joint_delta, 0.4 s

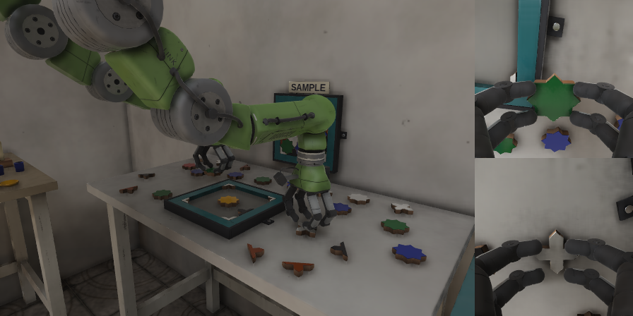R joints 6 9 18 62 145 110 69, 521 -240 24, -1 0 -100, 35 94 0, 22, tips 18 -19 131, 18 19 130, -18 19 130, -18 -19 131. L joints -5 19 24 46 34 -107 -43, 582 153 59, 1 1 -100, -13 99 1, 37, tips 18 27 131, 18 -26 130, -18 -26 130, -18 26 130. Torso joints 845. Base. Camera -76 -592 362, 70 67 -25, 69 -72 -1

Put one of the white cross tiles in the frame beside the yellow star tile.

R499499500501499499501501t500500500i500500500m500500500r500501500 L414507492483494519517485t500489495i500515493m500516493r500485493 B500500500
